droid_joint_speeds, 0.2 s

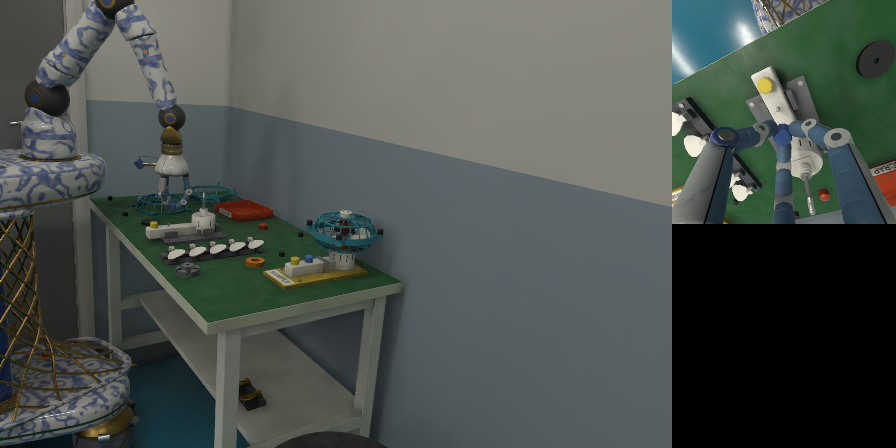R joints 65 32 8 128 -11 21 -64, 248 -300 106, 0 0 -100, 96 28 0, 17, tips 0 -17 146, 13 7 146, -15 9 146. Torso joints 570. Base. Camera -735 -1523 509, 81 53 -27, 57 -82 9

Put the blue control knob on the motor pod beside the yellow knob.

[0.05, 0.29, -0.07, 0.00, -0.10, -0.26, -0.07, 0.99, 0.000, 0.000, 0.000, 0.000, 0.000, 0.000, 0.000, 0.000, 0.000, 0.000, 0.000, 0.000, 0.00]
